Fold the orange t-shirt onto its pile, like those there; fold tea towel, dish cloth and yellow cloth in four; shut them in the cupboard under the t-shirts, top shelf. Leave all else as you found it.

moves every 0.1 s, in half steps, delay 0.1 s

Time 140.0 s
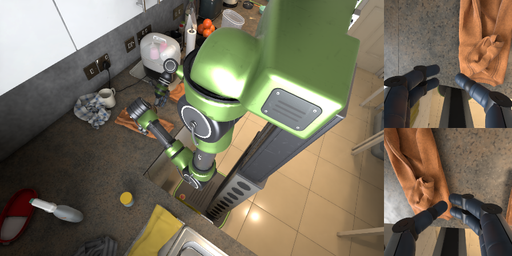C557 R471717425488599491548514587002t500491644i512510646m488510645e566673413 L461713382486599496549510586023t500519645i512479646m488480646e522674311

R460526496488490503500t500493503i500504502m500504502 L522522521494538503500
R462524496485492504500 L524522521496538502500
R464522494485492504500 L524522519496540502500
R464520494485494504500 L526522519496540502500
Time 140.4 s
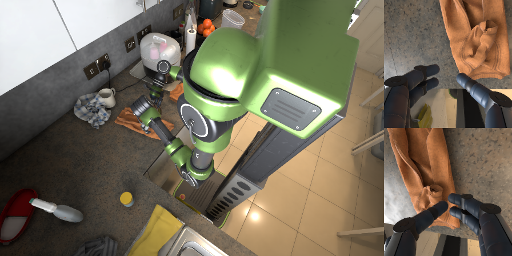C557 R464723424488598482543522588003t500490645i512510646m488510646e558671416 L465717386483598496568515572026t500522646i512479647m488479646e520674313

R464516494487494505500 L528522519496540502500
R466516494487494505500 L528522519496538500500
R468514497487496505500 L530520519498538500500
R468512497487496505500 L530520519498538498500
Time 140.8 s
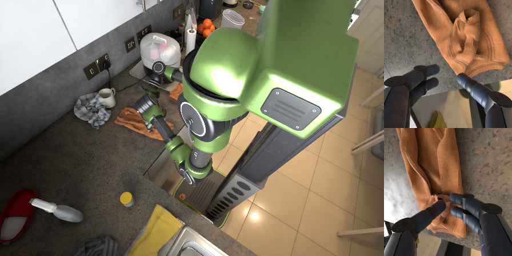C557 R457726422486595473538530587005t500488645i512511646m488511646e551669419 L469722389481598498583517552026t500522646i512479647m488479646e519674315

R468510497487496505500 L532520520498540498500
R468510495485496504500 L534520520498540498500
R468508495485498506500 L536518518498540498500
R470504497487500507500 L536518518498540496500
